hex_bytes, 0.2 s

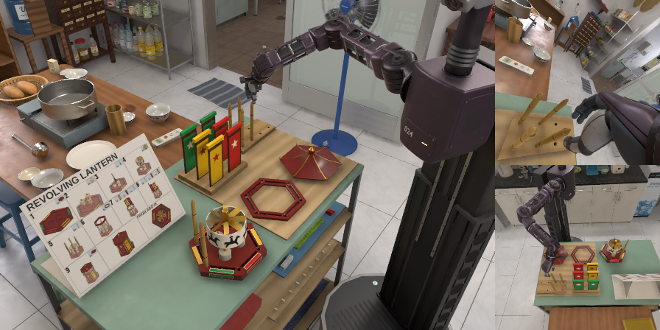R 12 835 1457, 0 100 -1, -31 1 95, 29, tips 12 18 105, 20 61 105, 6 60 105, -8 34 55, -18 33 50. Base. Camera 1049, 0 62 78, 100 0 0

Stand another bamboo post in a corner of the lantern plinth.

7ED80B80C800800800A22800800800800800800800800800800800800800800800800800800
